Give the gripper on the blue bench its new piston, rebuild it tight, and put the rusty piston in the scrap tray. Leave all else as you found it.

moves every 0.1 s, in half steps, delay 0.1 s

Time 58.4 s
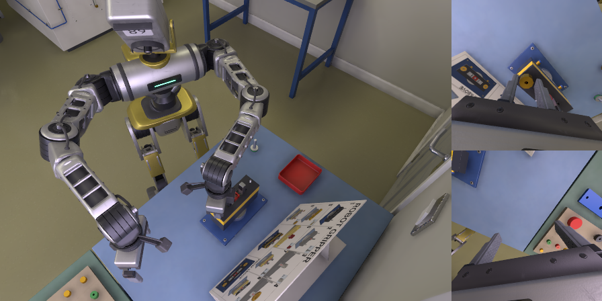C554 R446695308500600500499500400110e399645362 L495708345500600500528500596035e522661412

L500500500501618499500
L500500500501620499500
L500500500500612500500
L500500500500570500500
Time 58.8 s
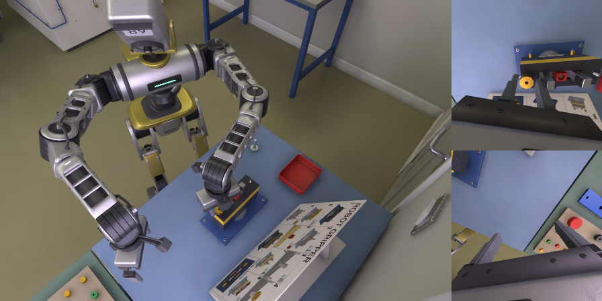C554 R446695308500600500499500400110e399645362 L495708345500600500592500539035e522661412

L500502500500526500500
hold
L500500500
L500498500500490500479
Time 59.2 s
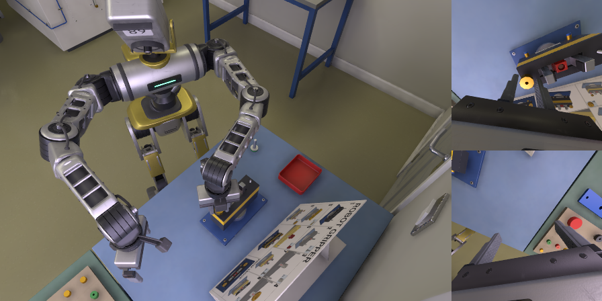C554 R446695308500600500499500400110e399645362 L495708345500600500598500519035e522662412

L500498500500450500500
L500500500500406500500
L500500500500384500500
L500500500500380500500
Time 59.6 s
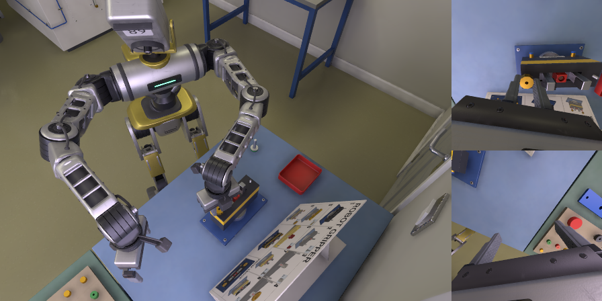C554 R446695308500600500499500400110e399645362 L495708345500600500579500562027e522661412

L500500500500380500500
L500500500500380500500
L500500500500380500500
L500500500500380500500
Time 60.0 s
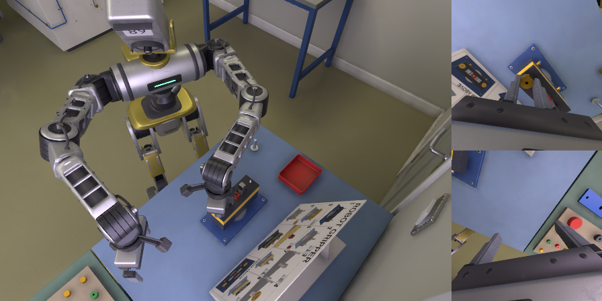C554 R446695308500600500499500400110e399645362 L495708345500600500501500600027e521661412

L500500500500380500500
L501500501500380500500
L501500501499380499500
L501500501500380500500
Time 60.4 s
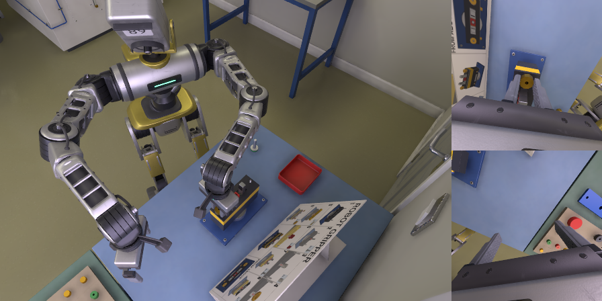C554 R446695308500600500499500400110e399645362 L495708345500600500422500563027e521661412

L501500501500380500500
L501500501500380500500
L500500503500380500500
L499500501500380500500
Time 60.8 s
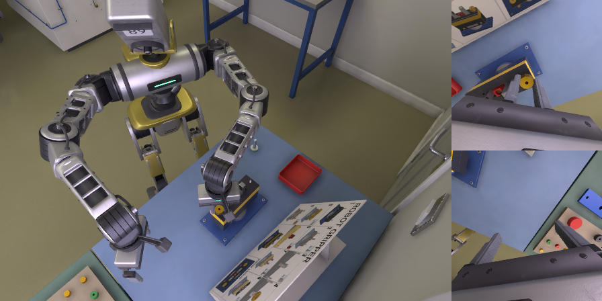C554 R446695308500600500499500400110e399645362 L495708345500600500405500468027e522660412

L499500501500380500500
L499500501500380500500
L499500501500380500500
L499500501500382500500
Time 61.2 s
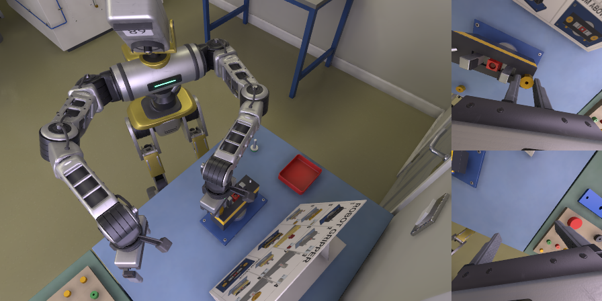C554 R447695308500600500499500400110e399645362 L495708345500600500466500406027e522660412

L499500501500382500500
L499500501501380501500
L499500501500380500500
L499500501500388500500
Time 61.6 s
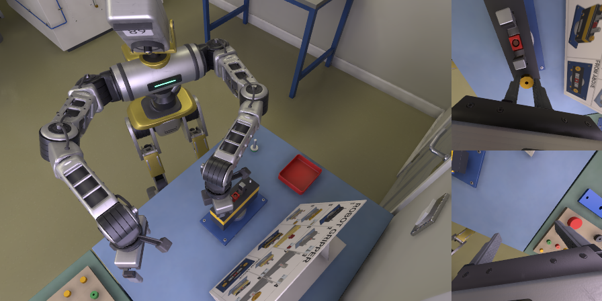C554 R447695308500600500499500400110e399645362 L495708345501600500552500414026e521659412

L500500500500430500500
L500500500499482501510
L500500500499544501509
L500500500500594500500
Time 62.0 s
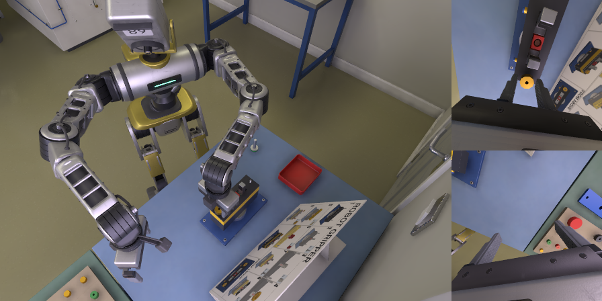C554 R446695308500600500499500400110e399645362 L495708345500600500571500430036e521659412

L500500500501616499500
L500500500500620500500
L500500500500620500500
L500500500500620500500
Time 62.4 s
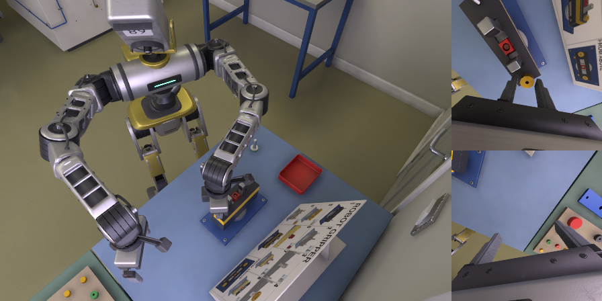C554 R446695308500600500499500400110e399645362 L495708345500600500494500400035e522660412

L500500500500620500500
L501500499500620500500
L501500499500620500500
L500500500500620500500
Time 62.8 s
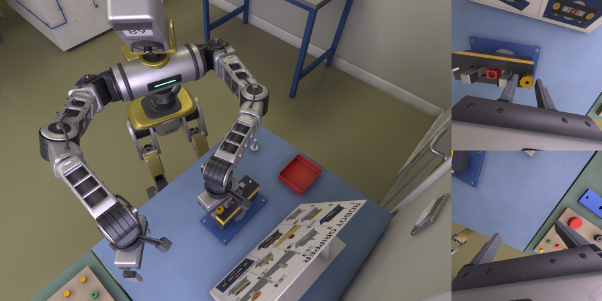C554 R446695308500600500499500400110e399645362 L495708345500600500418500443035e522660412

L500500500500620500500
L500500500500620500500
L500500500500618500500
L500500500500618500500
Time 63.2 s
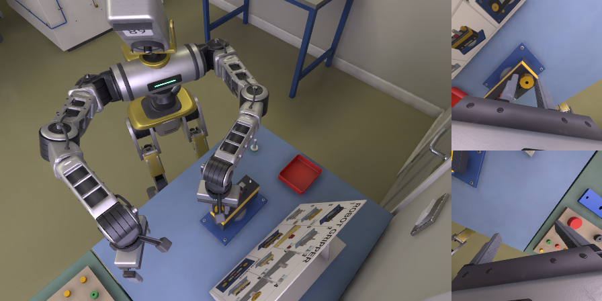C554 R446695308500600500499500400110e399645362 L495708345500600500408500538035e522661412

L500500500500620500500
L500500500500620500500
L500500500500620500500
L500500500500620500500
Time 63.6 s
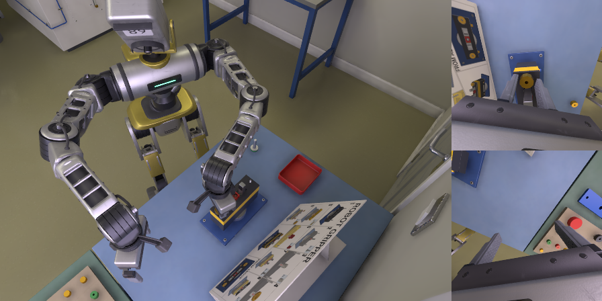C554 R446695308500600500499500400110e399645362 L495708345500600500472500596035e522661412

L500500500500620500500
L500500500500620500500
L500500500500620500500
L500500500500620500500
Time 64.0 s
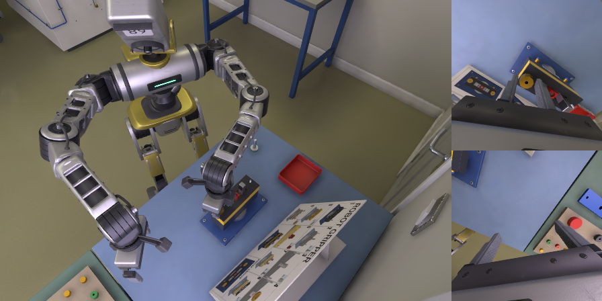C554 R446695308500600500499500400110e399645362 L495708345500600500548500588035e522661412

L500500500500620500500
L500500500501610499500
L500500500501570499500
L500500500500518500479
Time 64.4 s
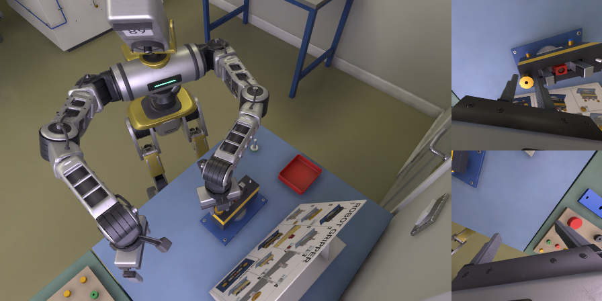C554 R446695308500600500499500400110e399645362 L495708345500600500597500524035e522661412

L500500500500454500500
L500500500500404500500
L500500500500384500500
L500500500500380500500
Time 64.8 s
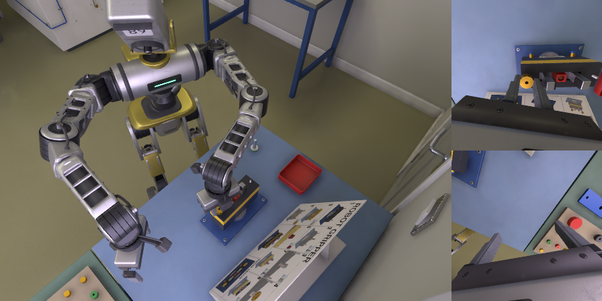C554 R446695308500600500499500400110e399645362 L495708345500600500579500562027e521661412

L500500500500380500500
L500500500500380500500
L500500500500380500500
L500500500499380499500
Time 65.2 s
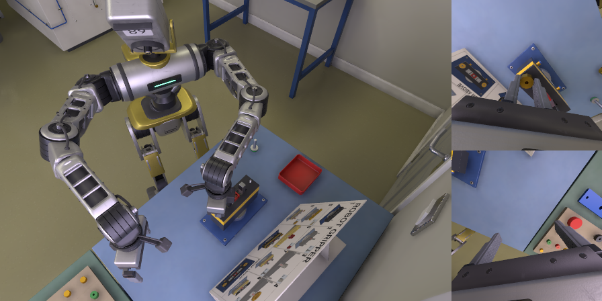C554 R446695308500600500499500400110e399645362 L495708345500600500501500600027e521661412

L500500500499380499500
L500500500500380500500
L500500500500380500500
L500500500499380499500
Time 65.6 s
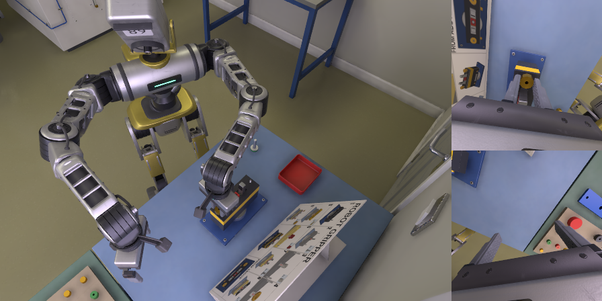C554 R446695308500600500499500400110e399645362 L495708345500600501422500563027e521661412

L500500500499380499500
L500500500500380500500
L500500500500380500500
L500500500499380499500
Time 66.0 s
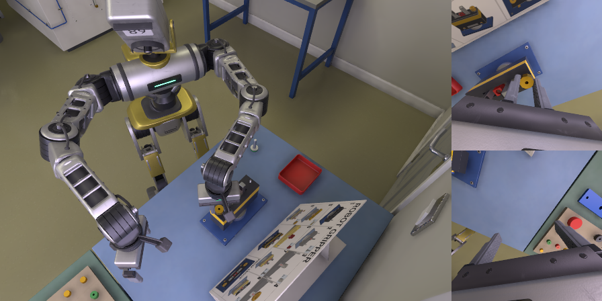C554 R446695308500600500499500400110e399645362 L495708345500600500405500468027e521660412

L500500500500380500500
L499500501500380500500
L499500501500380500500
L499498501500382500500
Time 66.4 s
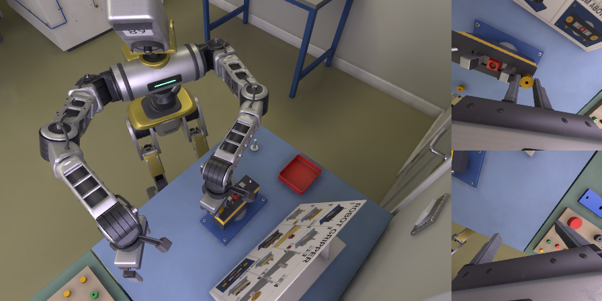C554 R446695308500600500499500400110e399645362 L495708345500600500456500410027e522660412

L499498501500382500500
L500496500500380500500
L500496500500380500500
L500496500500388500500
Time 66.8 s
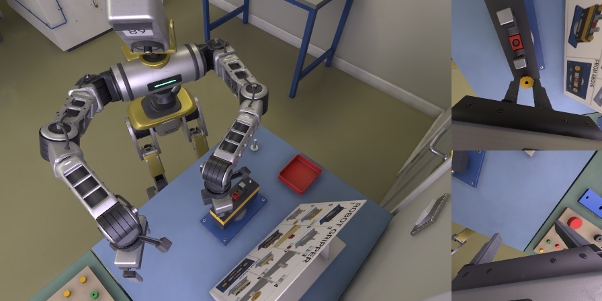C554 R446695308500600500499500400110e399645362 L495707345500600500542500409027e521659412

L500498500500430500500
L500498500500474500500
hold
L500500500
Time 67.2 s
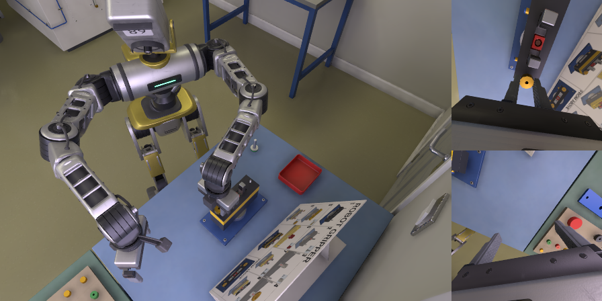C554 R446695308500600500499500400110e399645362 L495707345500600500576500435027e521659412

L500498500
L500484500
L496468501499506501500
L480448510500538500500
L459440517500570500500
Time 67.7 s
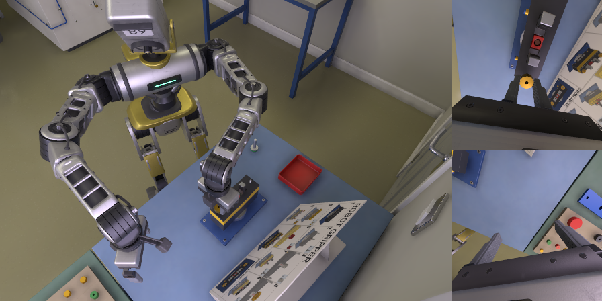C554 R446695308500600500499500400110e399645362 L495703345500600500575500433027e521657412

L432458528500582500500
L414486536500580500500
L410508540501582499500
L411522538503586500500
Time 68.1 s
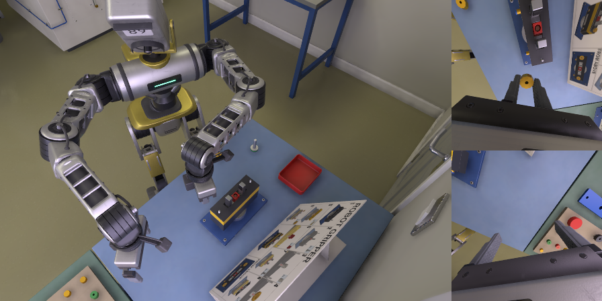C554 R446695308500600500499500400110e399645362 L481695351500600499528499404027e518653412

L419546535501592501500
L433566527501598501500
L456584520500596500500
L475596511500590500500
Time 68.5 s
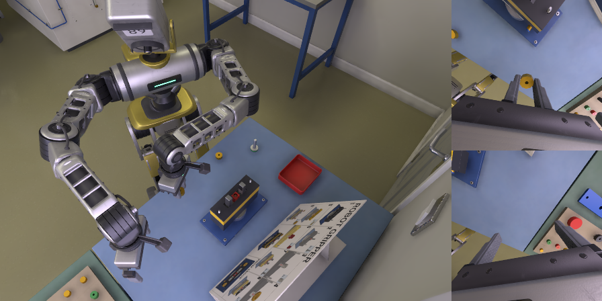C554 R446695308500600500499500400110e399645362 L464704358501600500460501408027e514657410

L490600504501582501500
L496598501501574501500
L500582500499560501500
L501562501499546501500
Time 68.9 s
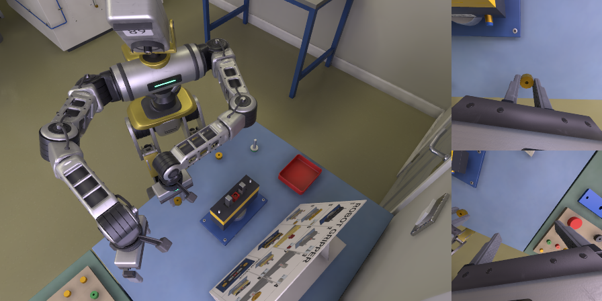C554 R446695308500600500499500400110e399645362 L460728360500600501411501454027e513671409

L503540500500524500500
L501524499499508499500
L499516499
L499514501
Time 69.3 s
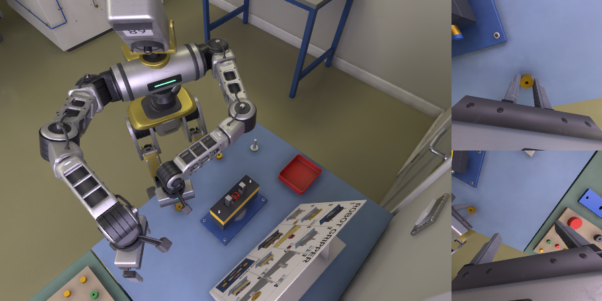C554 R446695308500600500499500400110e399645362 L461736360500600500405500469027e513674409

hold
hold
L500504500501500501510
L500504500501500501508
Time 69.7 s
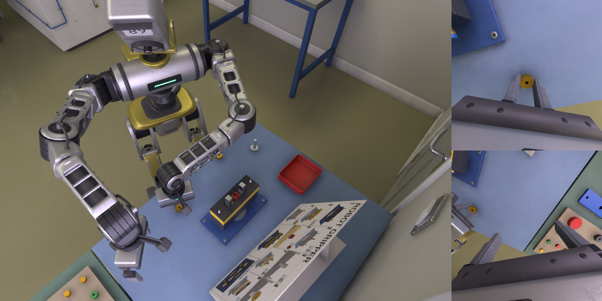C554 R446695308500600500499500400110e399645362 L461737360500600500405500469027e513675409

hold
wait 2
L500498500
L500494500
L500480500
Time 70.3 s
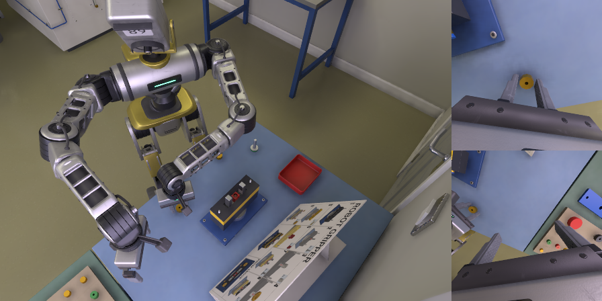C554 R446695308500600500499500400110e399645362 L461737360500600500405500469035e513675409

L500460500500502500500
L500432500500514500500
L500408500500526500540
L503398500500534500540
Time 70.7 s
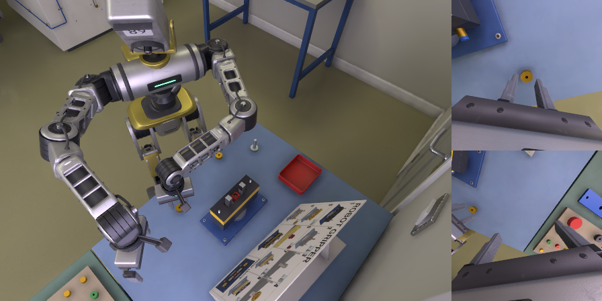C554 R446695308500600500499500400110e399645362 L461729360500600500404500473035e514670409

L507400499500536500538
L517408498501536499500
L528420499501536499500
L545434500500538500500
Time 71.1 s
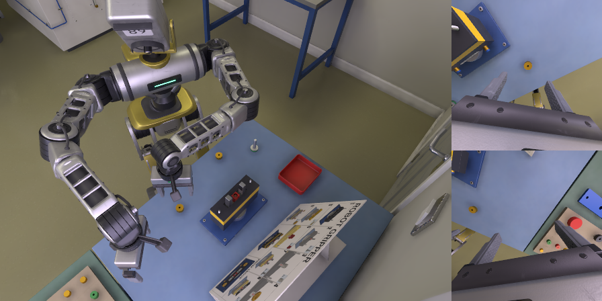C554 R446695308500600500499500400110e399645362 L462707360500600500400500499078e514659410

L560448498500538500500
L575466498500536500500
L588478497500536500500
L598490496500536500500
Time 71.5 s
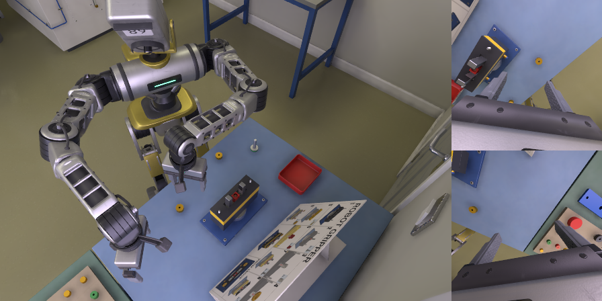C554 R446695308500600500499500400110e399645362 L477695359500600500405500530078e525654415

L604498497500536500500
L602504498501536499500
L597512497501536499500
L570534497500534500500
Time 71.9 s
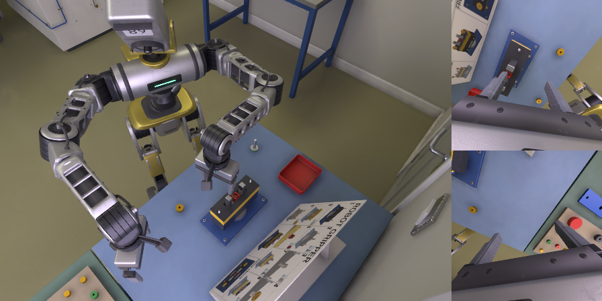C554 R446695308500600500499500400110e399645362 L497694359500600500415500552078e533655419

L544556498500530500500
L518562500500520500500
L506556500
L500554500
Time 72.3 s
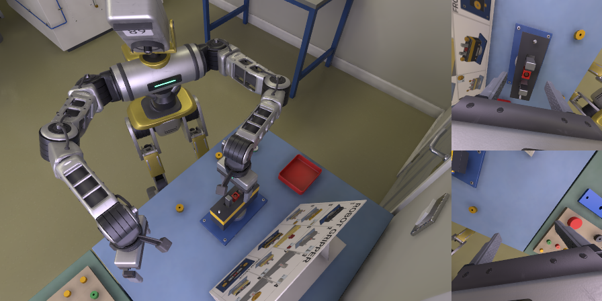C554 R446695308500600500499500400110e399645362 L508704359500600500428500569078e539661423

L500556500
L500550500
L500540500
L500522500
